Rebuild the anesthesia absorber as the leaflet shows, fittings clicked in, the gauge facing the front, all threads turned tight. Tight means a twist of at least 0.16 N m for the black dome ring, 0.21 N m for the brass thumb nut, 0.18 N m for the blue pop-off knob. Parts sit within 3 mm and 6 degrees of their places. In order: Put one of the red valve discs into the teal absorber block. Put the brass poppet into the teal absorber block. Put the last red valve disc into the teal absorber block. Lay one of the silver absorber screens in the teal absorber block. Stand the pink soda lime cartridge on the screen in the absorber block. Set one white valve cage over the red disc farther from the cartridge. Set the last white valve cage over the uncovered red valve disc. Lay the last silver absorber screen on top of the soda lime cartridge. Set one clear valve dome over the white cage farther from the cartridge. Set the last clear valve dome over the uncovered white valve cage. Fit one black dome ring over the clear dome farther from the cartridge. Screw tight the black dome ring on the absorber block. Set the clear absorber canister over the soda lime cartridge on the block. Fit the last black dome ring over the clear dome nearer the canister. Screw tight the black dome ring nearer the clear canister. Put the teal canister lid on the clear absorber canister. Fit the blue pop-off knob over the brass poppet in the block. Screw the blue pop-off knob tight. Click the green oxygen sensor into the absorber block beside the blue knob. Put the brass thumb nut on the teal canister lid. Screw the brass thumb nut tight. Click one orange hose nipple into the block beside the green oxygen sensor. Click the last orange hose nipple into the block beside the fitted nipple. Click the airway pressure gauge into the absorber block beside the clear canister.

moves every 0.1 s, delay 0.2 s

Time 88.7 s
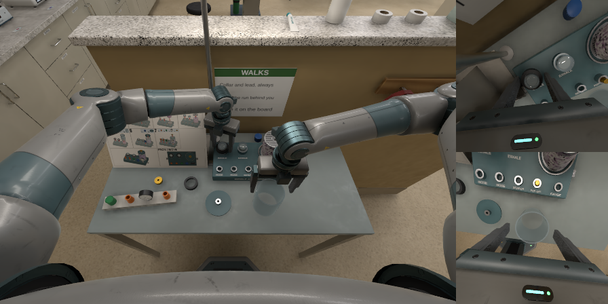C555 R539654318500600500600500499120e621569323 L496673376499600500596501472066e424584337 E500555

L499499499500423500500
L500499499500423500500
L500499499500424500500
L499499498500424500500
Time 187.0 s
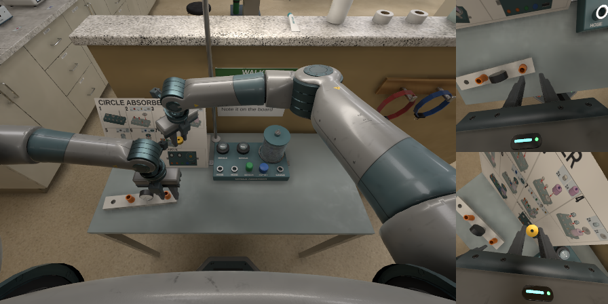C555 R457646367481596519571500570031e552572341 L447671320500600500600500499039e369579309 E500555

R560464520500501499500 L496500503
R566471515500502499500
R570480508
R573488503500502500500
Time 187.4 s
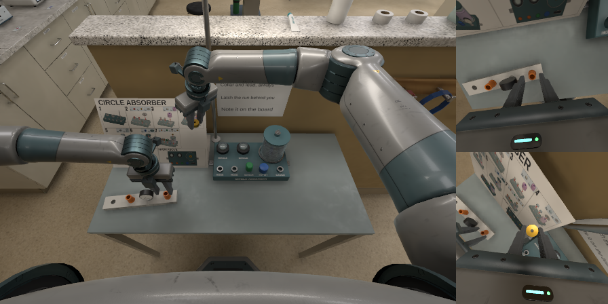C555 R474633375482596519572500570031e567562342 L442672324500600500600500499039e365577306 E500555

R574496497499502500500
R574501494499503500500
R574504492
R574506491500503500500
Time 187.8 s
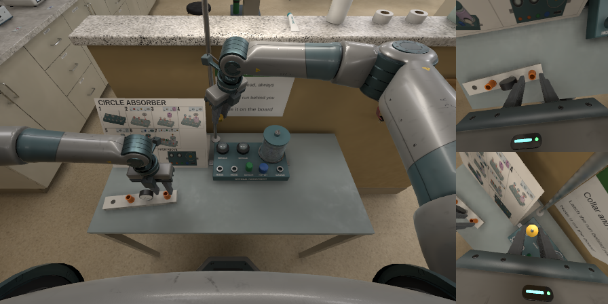C555 R497629377482596519573500568031e588559340 L442672324500600500600500499039e364577306 E500555

R574507492
R575507492500502500500
R575508493500502499500
R573508493500502499500
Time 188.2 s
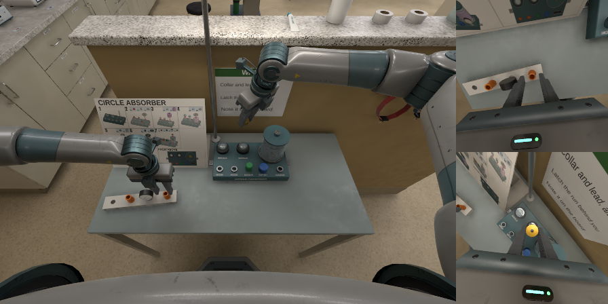C555 R521631375482596520575500566031e609559332 L442672324500600500600500499039e364577306 E500555

R566508494500502499500
R556507495500502500500
R538504497
hold
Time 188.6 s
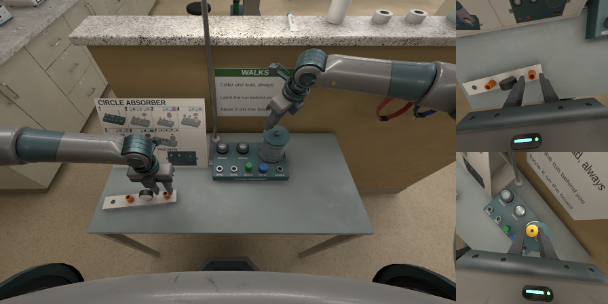C555 R543634373483596520576500564031e627560320 L442672324500600500600500499039e364577306 E500555

hold
hold
hold
hold
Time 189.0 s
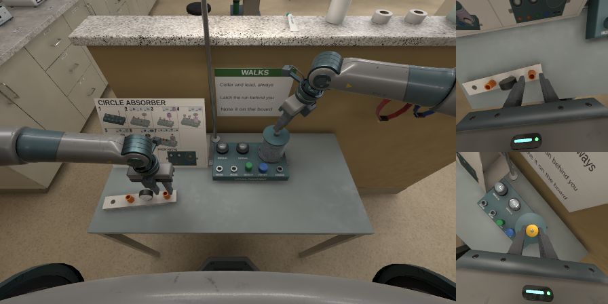C555 R550635372483596520577500564031e634561314 L442672324499600500600501499039e364577306 E500555

hold
hold
R499499499
hold
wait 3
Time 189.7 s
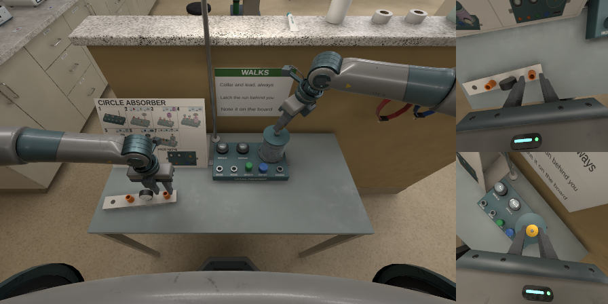C555 R550635372483596520577500564031e634561315 L442672324499600500600501499039e364577306 E500555

R500504497
R500509497
R500513497
R500513498
R500509499500500500500
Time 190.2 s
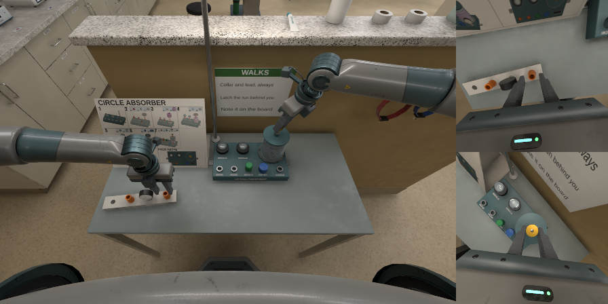C555 R550637372483597520577500564031e634562315 L442672324499600500600501499039e364577306 E500555

R500506498500500500510
hold
hold
R500499499
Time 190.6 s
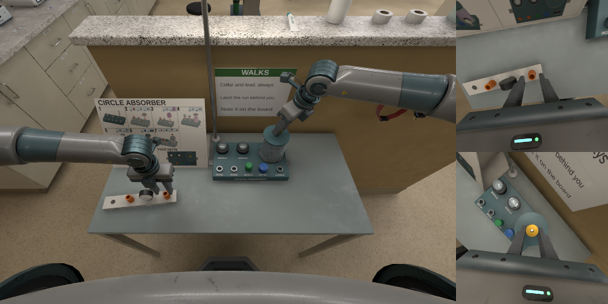C555 R550640372483596520577500564042e634564314 L442672324499600500600501499039e364577306 E500555

R500499499499500499500
R500499500494500495500
R500499500489500491500
R499499500485500487500
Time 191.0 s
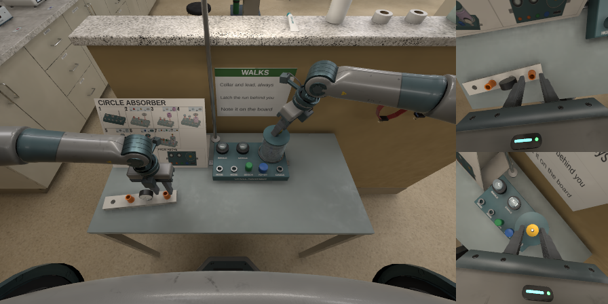C555 R550641372484597520577500564041e633564315 L442672324499600500600501499039e364577306 E500555

R499499499484500486500
R499498499488500489500
R500498498493500494500
hold
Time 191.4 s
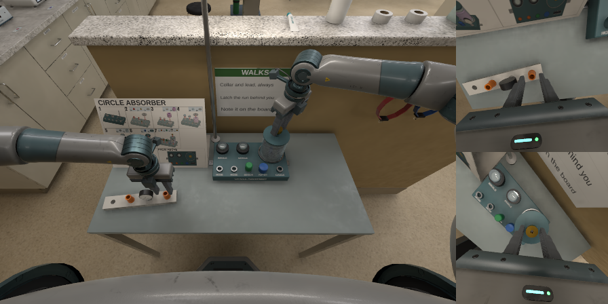C555 R550641372496600504577500564041e625561322 L442672324499600500600501499039e364577306 E500555

hold
hold
R500499499500500500484
hold
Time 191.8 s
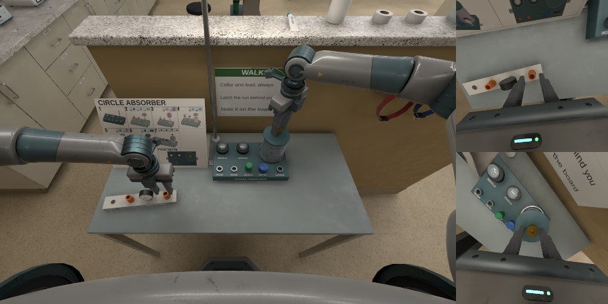C555 R550640372500600500577500564041e620560325 L442672324499600500600501499039e364577306 E500555

hold
hold
hold
R500499499500500500493
R500499499500500500504
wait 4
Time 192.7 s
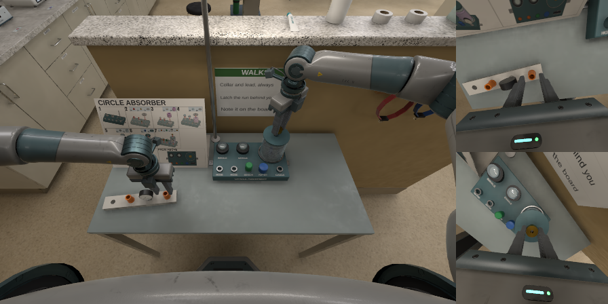C555 R550640372500600500577500564031e620560325 L442672324499600500600501499039e364577306 E500555

R499500499
R499501499500504500500
R499501499500524500500
R499501499500546500500
R499501499500564500500e498503501
R499501499500573500500
R499501499500576500500
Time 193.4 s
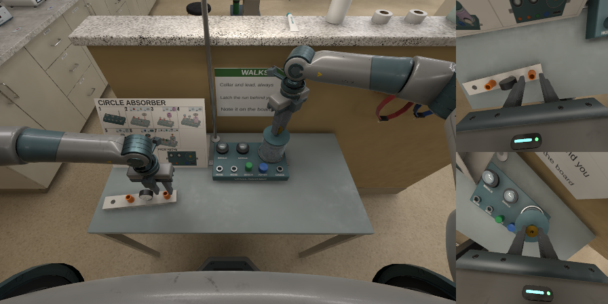C555 R550641372500600500588500547031e620561325 L442672324499600500600501499039e364577306 E500555

R500501499500577500500
R500501499500577500500
R500501499500578500500
R500501499500578500500
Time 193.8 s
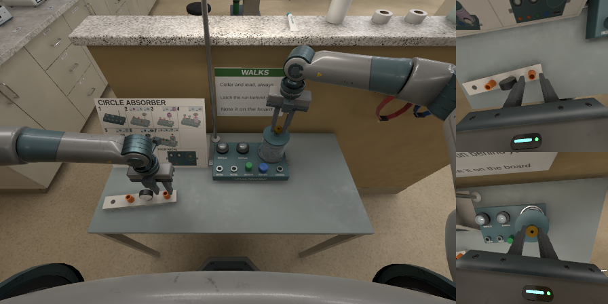C555 R550640372500600500595500468031e620562325 L442672324499600500600501499039e364577306 E500555

R500501499500578500500
R500501499500577500500e498507500
R500501499500577500500
R500501499500577500500
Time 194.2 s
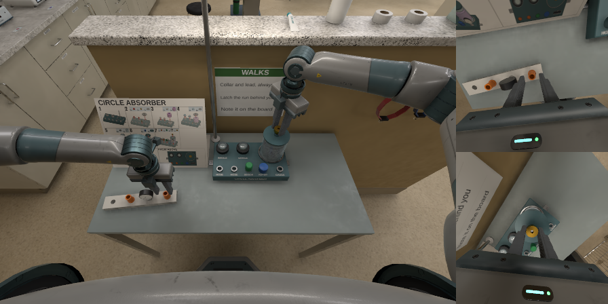C555 R550640372500600500538500407031e620564325 L442672324499600500600501499039e364577306 E500555

R500501499500578500500
R500501498500578500500e498508500
R500501498500578500500
R500501498500578500500
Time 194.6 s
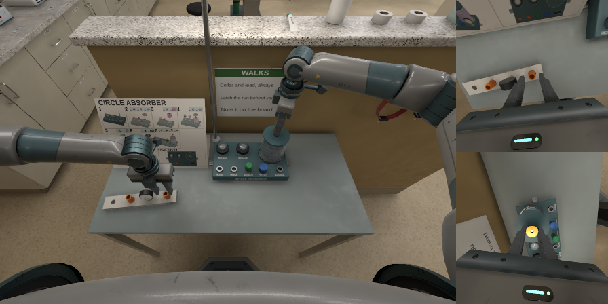C555 R550641372500600500455500411031e620566325 L442672324499600500600501499039e364577306 E500555

R500501498500577500500
R500501498500577500500e499508499
R500501498500577500500
R500501498500578500500
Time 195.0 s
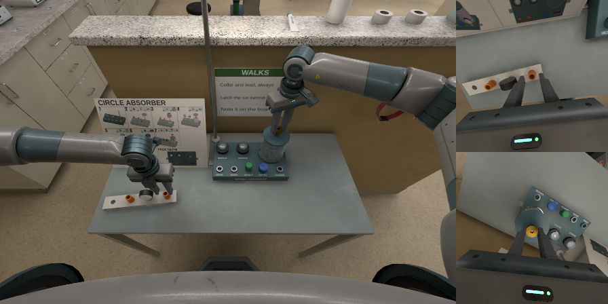C555 R550641372501600500403500476031e620568324 L442672324499600500600501499039e364577306 E500555

R499501498500578500500
R499502498500578500500
R499502498500577500500e498509499
R499502498500577500500
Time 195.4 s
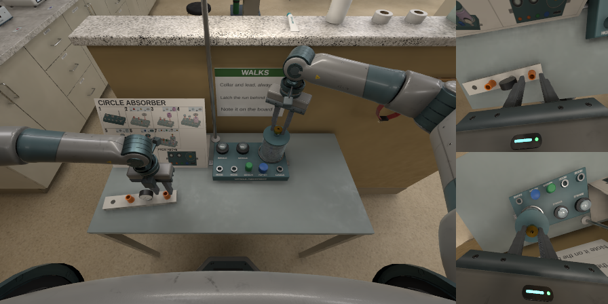C555 R550641372500600500418501557031e620571324 L442672324499600500600501499039e364577306 E500555

R499502498500573500500
R499501498500554500500
R499501498500531500500
hold
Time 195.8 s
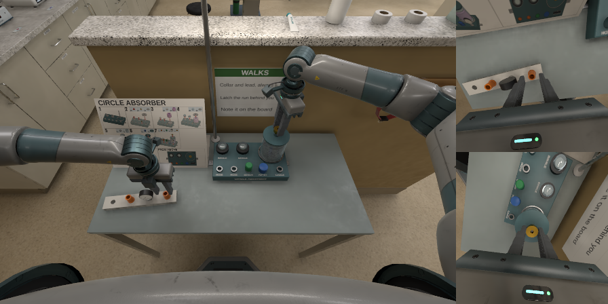C555 R550641372500600500488500599031e619574323 L442672324499600500600501499039e364577306 E500555

hold
hold
hold
R499501499500500500510
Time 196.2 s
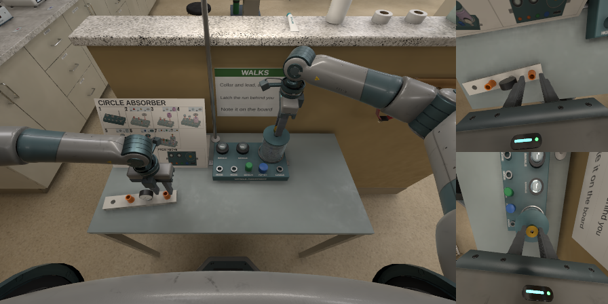C555 R550641372500600500515500599031e619575323 L442672324499600500600501499039e364577306 E500555

R499500499500495500500
R500499499500476500500
R500498499500454500500
R500499498500438500500
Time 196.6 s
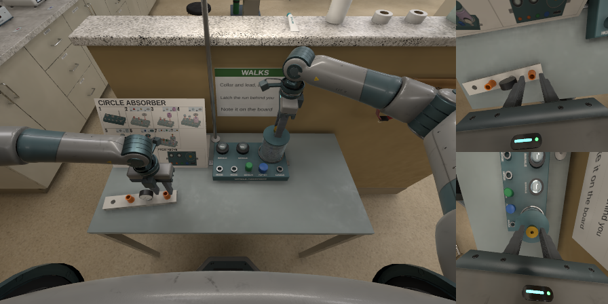C555 R550641372500600500514500599041e619575323 L442672324499600500600501499039e364577306 E500555

R500499498500430501500
R501499499500427501500e501490502
R501499499500426500500
R501499500501426500500
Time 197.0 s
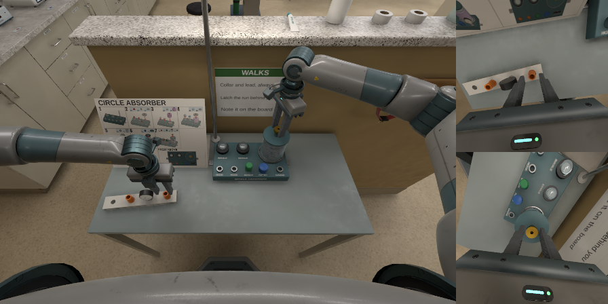C555 R550641372500600499458501591041e619573324 L442672324499600500600501499039e364577306 E500555

R500499499501425500500
R500498499500425500500
R500499498500425500500
R500499499500426500500
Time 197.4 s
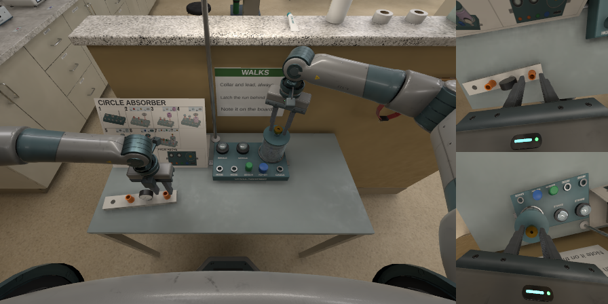C555 R550641372500600500405500530041e620570324 L442672324499600500600501499039e364577306 E500555

R501499499500426500500e499492502
R501499499500426500500
R501499499500426500500
R500499499500425500500
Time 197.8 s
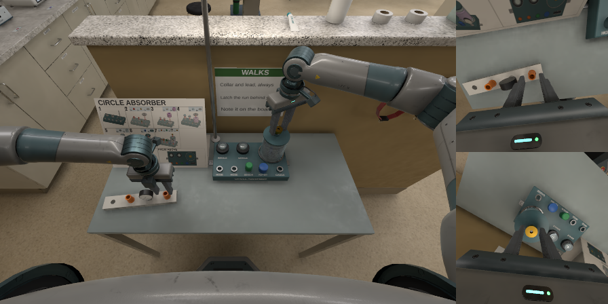C555 R550641372501600500413500450041e620568324 L442672324499600500600501499039e364577306 E500555

R500499499500425500500
R500499499500425500500
R500499499500426500500
R500499499500426500500e500493501
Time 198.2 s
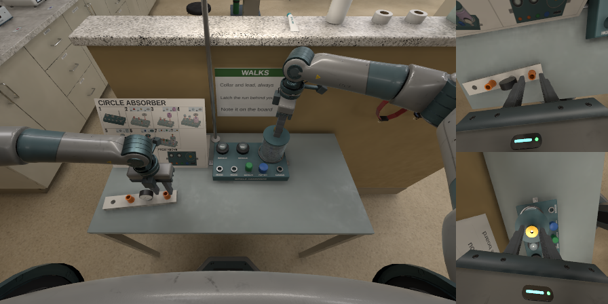C555 R550641372501600500479500402041e620566325 L442672324499600500600501499039e364577306 E500555

R500499498500426500500
R500499499500426500500
R501499499500425500500
R501499499500425500500
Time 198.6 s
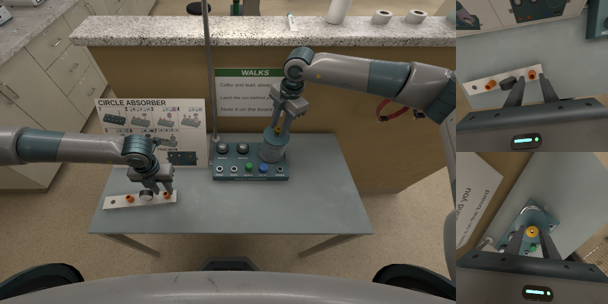C555 R550641372500600500557500418041e620564325 L442672324499600500600501499039e364577306 E500555

R500499499500425500500
R500499499500426500500
R500499499500430500484e498494502
R500499498500449500500
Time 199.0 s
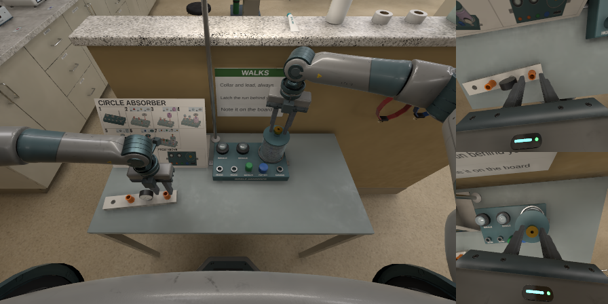C555 R550641372500600500599500487041e620562325 L442672324499600500600501499039e364577306 E500555

R501499498500476500500
R500499498500512500500
R500499498500543500500
R500500498500563500494
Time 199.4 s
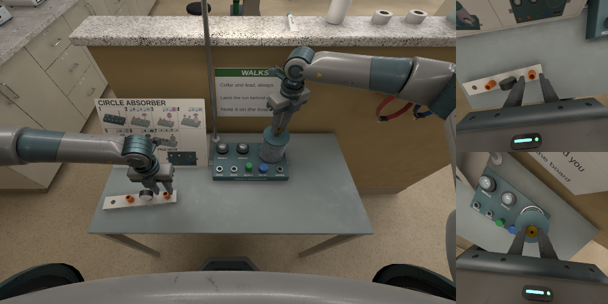C555 R550641372500600500588500547031e620561325 L442672324499600500600501499039e364577306 E500555

R500500498500572500500
R500500498500575500500
R500500498500575500500e498503501
R499500498500575500500
